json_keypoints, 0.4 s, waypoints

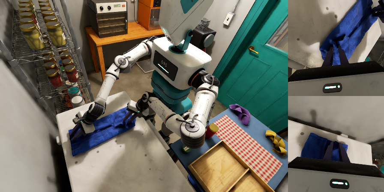R 732 -25 879, 62 -15 -77, 2 -98 21, 22. L 415 40 886, 41 -24 -88, 69 -55 47, 22. Base. Camera 634 464 1646, -42 -53 -73, -83 54 9
{"right": {"points": [657.7, -7.0, 971.0, 731.7, -4.5, 874.2, 732.5, -45.5, 882.9]}, "left": {"points": [365.4, 69.1, 991.7, 428.9, 28.7, 895.9, 400.3, 51.7, 876.3]}, "base": [0.0, 0.0, 0.000]}

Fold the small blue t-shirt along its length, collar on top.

{"right": {"points": [652.1, -6.8, 987.4, 725.7, -3.9, 890.4, 726.6, -44.9, 898.9]}, "left": {"points": [359.4, 72.6, 1005.2, 422.6, 32.1, 909.3, 394.0, 55.0, 889.7]}, "base": [-0.1, 0.0, 0.000]}
